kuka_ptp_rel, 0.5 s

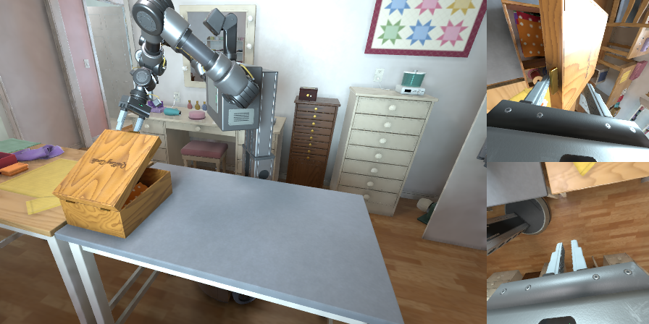R joints 137 42 -122 124 -73 29 107, 429 -300 332, 0 1 -100, 87 -50 0, 15. L joints 132 1 -127 121 -71 6 151, 504 171 293, 39 37 -84, 61 58 54, 66. Torso joints 779. Base. Camera 375 1159 590, -30 -85 -42, -95 32 3

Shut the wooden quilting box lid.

R: PTP_REL {A1 -0.07, A2 0.02, A3 0.00, A4 0.09, A5 0.05, A6 -0.11, A7 0.08}
L: PTP_REL {A1 -6.00, A2 -6.54, A3 -1.28, A4 -2.29, A5 -0.83, A6 -0.94, A7 2.34}
L: GRIP(66.0)
